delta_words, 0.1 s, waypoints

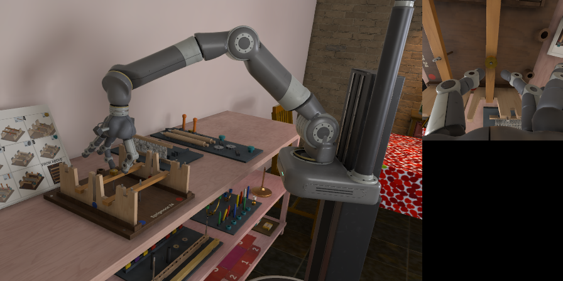R -272 443 1044, -1 100 0, -86 -1 51, 34, tips 0 -29 176, 30 125 157, 0 28 179, -30 120 161. Base. Camera 543, 3 30 95, 100 -9 0

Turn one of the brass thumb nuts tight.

R left 27 down 1 near 24 tipaway 0 close 1t500499500i500500500m500499499r500504496 B500500500
